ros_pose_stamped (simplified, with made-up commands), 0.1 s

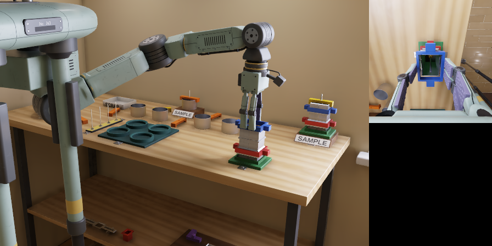R 405 -565 131, 0 0 -100, -99 17 0, 58. Base. Camera -727 -808 483, 88 36 -30, 38 -93 1
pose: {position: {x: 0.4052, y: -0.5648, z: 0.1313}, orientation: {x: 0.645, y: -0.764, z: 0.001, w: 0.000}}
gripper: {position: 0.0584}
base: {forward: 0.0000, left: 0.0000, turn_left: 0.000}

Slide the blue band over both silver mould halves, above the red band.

pose: {position: {x: 0.4055, y: -0.5638, z: 0.1193}, orientation: {x: 0.645, y: -0.764, z: 0.002, w: 0.002}}
gripper: {position: 0.0508}
base: {forward: -0.0002, left: 0.0000, turn_left: 0.000}
